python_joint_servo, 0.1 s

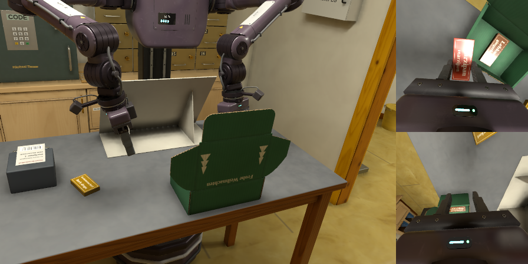R joints 89 55 -103 88 -67 12 35, 519 -264 173, 1 26 -96, -100 2 -1, 50. L joints 101 16 -125 96 -61 -4 14, 495 89 140, 18 10 -98, 42 -91 -1, 44. Torso joints 845. Base. Camera 1250 -422 593, -80 40 -44, 41 91 8
right.servo_j([1.554, 0.958, -1.793, 1.539, -1.174, 0.210, 0.611])
right.gripper.move(0.050)
left.servo_j([1.762, 0.284, -2.175, 1.683, -1.063, -0.078, 0.243])
left.gripper.move(0.044)
torso.move(0.845)
base.move(0.000, 0.000, 0.000)

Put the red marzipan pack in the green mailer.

right.servo_j([1.556, 0.959, -1.792, 1.540, -1.176, 0.210, 0.613])
left.servo_j([1.754, 0.249, -2.194, 1.578, -0.966, -0.040, -0.113])
left.gripper.move(0.034)
torso.move(0.844)
